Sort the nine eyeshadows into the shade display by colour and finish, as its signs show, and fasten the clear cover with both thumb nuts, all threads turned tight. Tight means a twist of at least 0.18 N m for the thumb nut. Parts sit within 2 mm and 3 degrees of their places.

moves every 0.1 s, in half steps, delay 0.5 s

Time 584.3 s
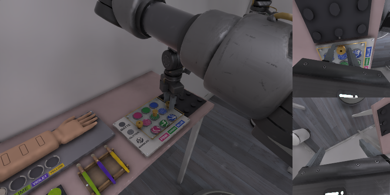C539 R616579446500600500411500454110e674494434 L526626390500600500559500419037e484523359

L498498501500374500500
Re498500501 L500502500500374500500e496516498
L500502500500372500500
L500500500498374501500e501508502
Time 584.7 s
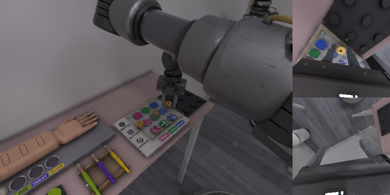C539 R616579446500600500411500454110e674495433 L526626389500600500600500494037e483528358

L500500500498374501500e502498503
L500498500500374500500
Re498502501 L500500500500374500500e496508498
L499500498500372500500e500494500
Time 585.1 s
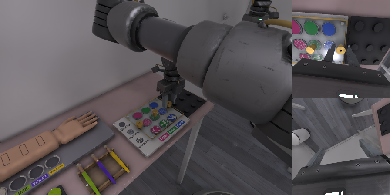C539 R616579446500600500411500454110e674494433 L526626390500600500567499574037e481531357

L497500499500372500500
Re500502500 L500500500500374500500e499504498
L502500499500374500500e500498500
L499500498500376500500e501490502
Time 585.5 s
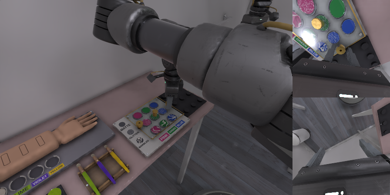C539 R616579446500600500411500454110e674495433 L526626390500600500486500599037e481533357

L499498498500388500500
L500500500500406500500
L500500500500444500500
L500500500500478500500
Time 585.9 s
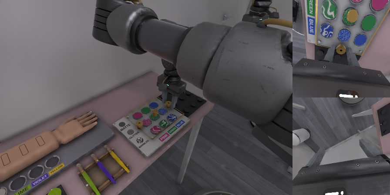C539 R616579446500600500411500454110e674495434 L525626390500600500414500551037e481532357

hold
hold
hold
L500500500500500500482
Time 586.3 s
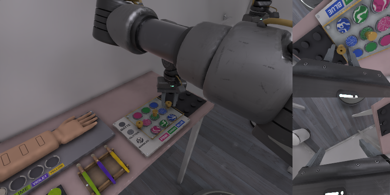C539 R616579446500600500411500454110e674495434 L525626390500600500400500493037e481533357

hold
hold
hold
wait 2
L500500500500518500492
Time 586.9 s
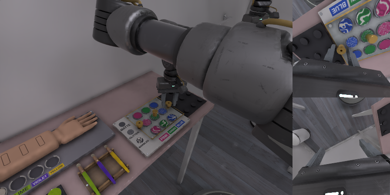C539 R616579446500600500411500454110e674495434 L525626390500600500401500489037e481533357

L500500500500552500500e502490503
L500500500500586500500
L500500500500608500500e502480503
Re501494497 L500500500500620500500
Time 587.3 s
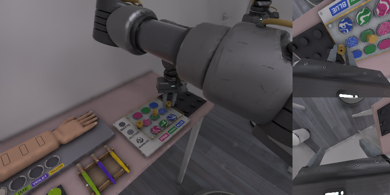C539 R616579446500600500411500454110e674495434 L525626390500600500401500489025e481533357

L500500500500626500500
L500500500500628500500
L500500500500626500500e509478506
L500500500500628500500
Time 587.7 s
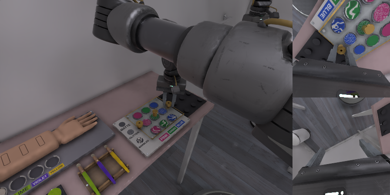C539 R616579446500600500411500454110e674495434 L525626390500600500408500540025e482531357

L501500502500628500500
L501500502500628500500
L501500502500626500500e511476507
L501500502500626500500
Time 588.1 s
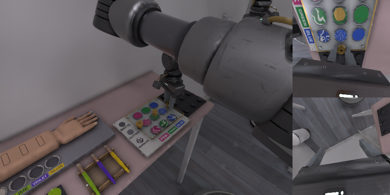C539 R616579446500600500411500454110e674494433 L526626390500600500472500596025e483527358

L501500502500626500500
L501500502500626500500e514478508
L501500502500628500500
L501500502500626500500e504496502
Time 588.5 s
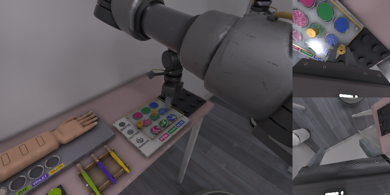C539 R616579446500600500411500454110e674494433 L526626389500600500557500582025e485523359

L501500502500626500500
L503500501500628500500e497504499
L503500501500628500500
L503500501500626500500
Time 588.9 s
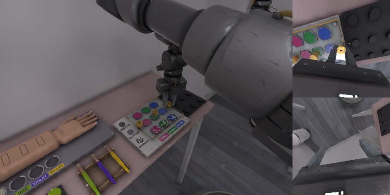C539 R616579446500600500411500454110e674494433 L525626389500600500600500507025e487518361

L503500501500628500500e500500500
L503500501500628500500e493510497
L503500501502628499500
L502500499500618500500
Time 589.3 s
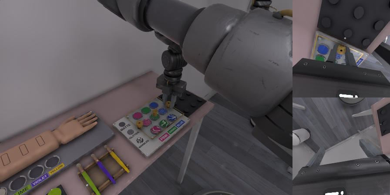C539 R616579446500600500411500454110e674494433 L525626389500600500569500428025e487518361

L502500499500604500500
L502500499500576500500e509484504
L502500499500538500500
hold
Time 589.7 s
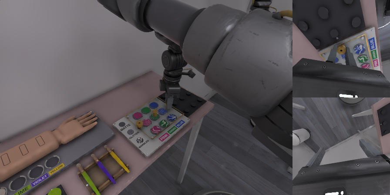C539 R616579446500600500411500454110e674494433 L525626389500600500487500401025e487518361

hold
hold
L502500499500500500512
hold
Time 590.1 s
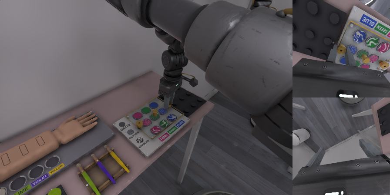C539 R616579446500600500411500454110e674494433 L525626390500600500438500422025e489516361

hold
hold
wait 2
L499500498500482500500
L499500498500450500500
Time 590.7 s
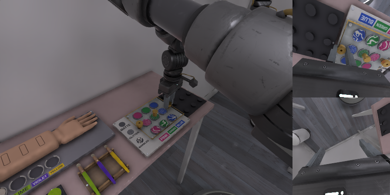C539 R616579446500600500411500454110e674494433 L525627390500600500437500422036e489516362

L500500500500420500500
L500500500500398500500
L500498500500386500500e490516495
L502500499500382500500
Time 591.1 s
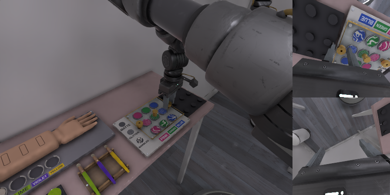C539 R616579446500600500411500454110e674494433 L525627389500600500440500420037e489516361

L503500501500384500500
L500500500500384500500
L500500500500382500500e492514495
L500500500500382500500
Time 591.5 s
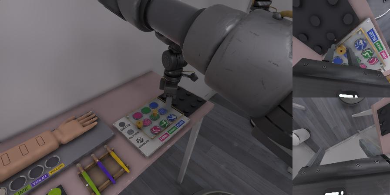C539 R616579446500600500411500454110e674494433 L525626389500600500502500400037e487519360

L501500502500382500500
L500500500500380500500
L500500500500380500500
L500500500500380500500
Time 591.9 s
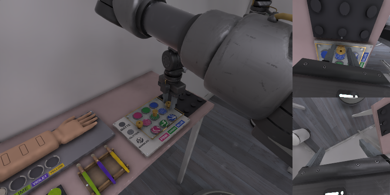C539 R616579446500600500411500454110e674494433 L525626389500600500575500433037e485523359

Re498500501 L498500501500382500500e497514499
L498500501498382501500
L500500500498382501500
L500500500500382500500
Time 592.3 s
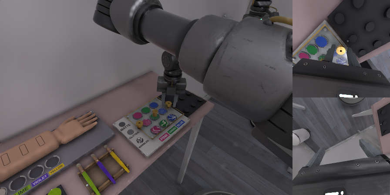C539 R616579446500600500411500454110e674494433 L526626389501600500599499510037e483527358

L500500500500382500500
L500500500500382500500e501496502
L499500498498382501500e503488505
L500498500500382500500
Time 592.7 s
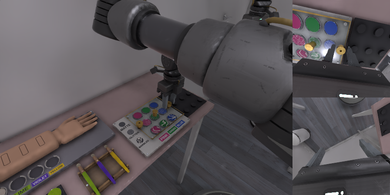C539 R616579446500600500411500454110e674494433 L525627390500600500560500580037e482531357

L502500499500388500500
L500498500500404500500e501492502
L499500498500430500500
L500500500500464500500e502486503
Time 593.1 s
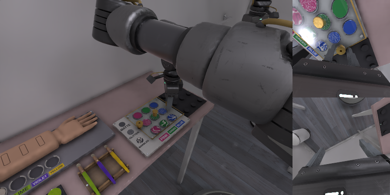C539 R616579446500600500411500454110e674494433 L525626390500600500482500598037e482531357

hold
hold
hold
L499500498500502500482
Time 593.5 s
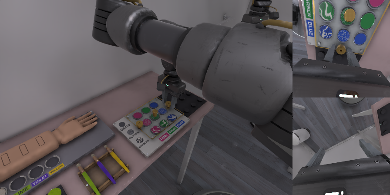C539 R616579446500600500411500454110e674494433 L525626390500600500425500566037e481532357

hold
hold
hold
L498500501500504500500
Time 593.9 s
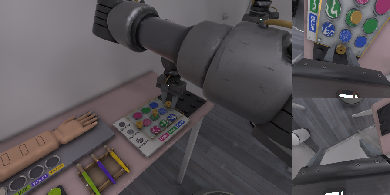C539 R616579446500600500411500454110e674494433 L525627390500600500422500562037e482531357

L498500501500534500492
L498500501500570500500
L498500501501602502500
L499500503501618502500e510478508
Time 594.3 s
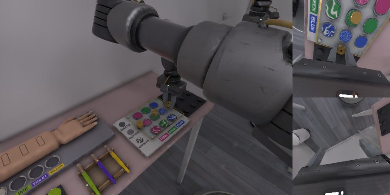C539 R616579446500600500411500454110e674494433 L525627390501600500422500563025e481531357

L501500502500626500500
L501500502500626500500
L501500502500626500500e509478506
L501500502502628499500
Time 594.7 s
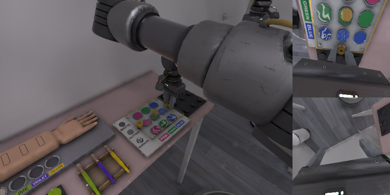C539 R616579446500600500411500454110e674494433 L525627389500600500454500589025e482530357

L501500502502628499500
L501500502502628499500e514476508
L501500502502628499500
L501500502502628499500
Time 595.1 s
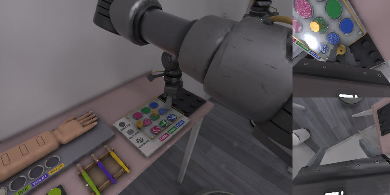C539 R616579446500600500411500454110e674494433 L525627389500600499540500592025e484526359

L501500502502628499500
L501500502502628499500e500494500
L500500500502628499500
L502500499502626499500e496504498
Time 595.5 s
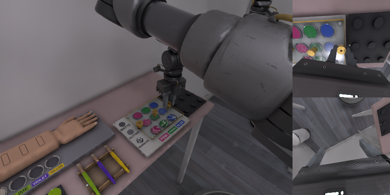C539 R616579446500600500411500454110e674494433 L525627389500600499596500527025e486521360

L502500499500614500500e496508498
L502500499500598500500
L502500499499580498500
L502500499500564500500
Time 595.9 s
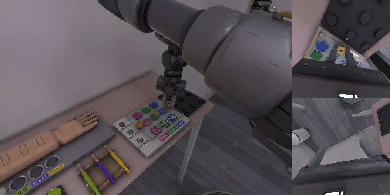C539 R616579446500600500411500454110e674494433 L525627389500600500582500442025e487519361

L502500499500550500500
L502500499500538500500e500500500
L500500500499522498500
hold
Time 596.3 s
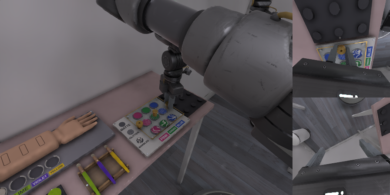C539 R616579446500600500411500454110e674494433 L525627389500600500525500403025e487519360

L500500500500504500500
hold
hold
L500500500500514500500
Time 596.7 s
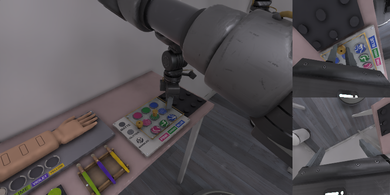C539 R616579446500600500411500454110e674494433 L525627389500600500500500400025e487519360

L500500500500524500500
L500500500500530500500
L500500500500530500500
L500500500500520500500
hold
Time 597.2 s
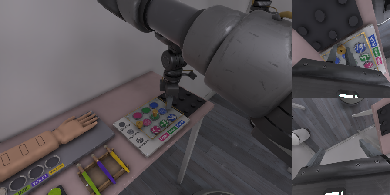C539 R616579446500600500411500454110e674494433 L525627389500600500496500400025e487519360

hold
L500500500500504500517
hold
hold
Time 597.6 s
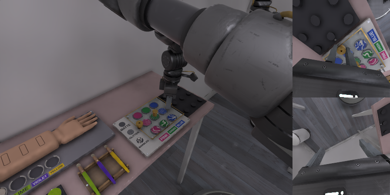C539 R616579446500600500411500454110e674494433 L525627389500600500480500402026e488518361

hold
L499496498
L499482498500498500500
L500464500500494500500
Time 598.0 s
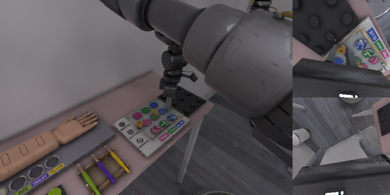C539 R616579446500600500411500454110e674494433 L525627389500600500478500402043e488518361

L502442499500486500500
L502426496500478500500
L504424495500472500500
L504432495500468500500
L504444495500466500500
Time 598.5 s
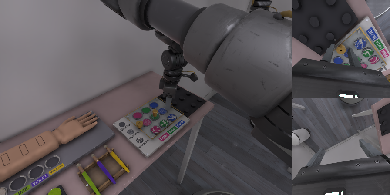C539 R616579446500600500411500454110e674494433 L525625389500600500478500402043e487515360

L504452495500464500500
L504460495498466501500
L503464498498470501500
L503472498500478500500
